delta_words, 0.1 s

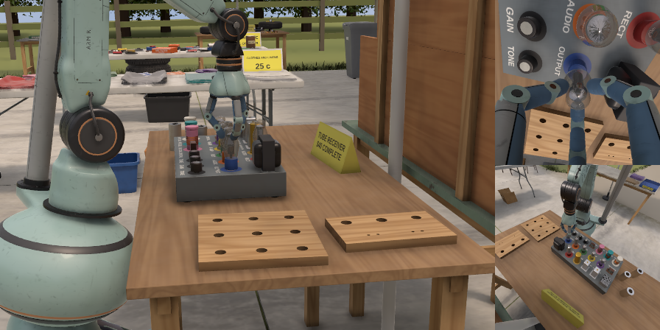R -46 305 1438, 0 100 0, 99 0 -13, 24, tips 0 -20 145, 18 11 145, -17 10 145. Base. Camera 459, 0 26 97, 100 2 0

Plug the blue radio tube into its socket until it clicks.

R right 1 down 8 tipaway 0 close 15t500526485i467482476m533482476 B500500500
